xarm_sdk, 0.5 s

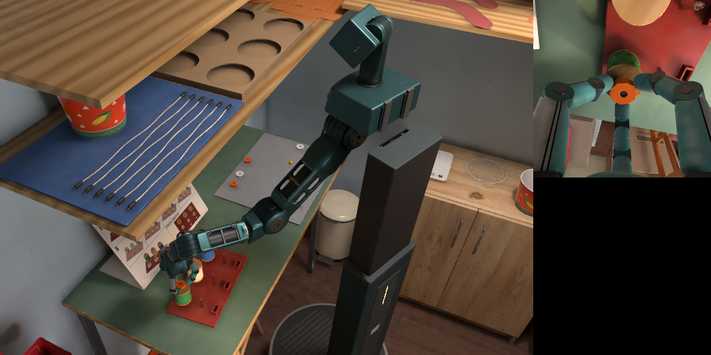R 240 524 985, 1 0 -100, -99 -16 -1, 28, tips 0 -21 153, 21 12 152, -20 12 153. Base. Camera -610 916 2223, 56 -50 -66, -66 -75 1
arm.set_servo_cartesian([240.5, 524.0, 985.4, -179.6, 0.1, -80.5])
arm.set_gripper_position(164)
arm.move_thumb(0.0, -20.7, 153.0)
arm.move_index(20.6, 11.9, 151.8)
arm.move_middle(-20.0, 11.5, 152.7)
base.move(0.0, 0.0, 0.0)

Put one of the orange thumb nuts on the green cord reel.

arm.set_servo_cartesian([239.0, 523.0, 986.5, -180.0, 0.2, -80.5])
arm.set_gripper_position(278)
arm.move_thumb(0.0, -33.7, 152.2)
arm.move_index(27.7, 15.7, 152.9)
arm.move_middle(-27.5, 15.8, 152.7)
base.move(0.1, 0.0, 0.0)
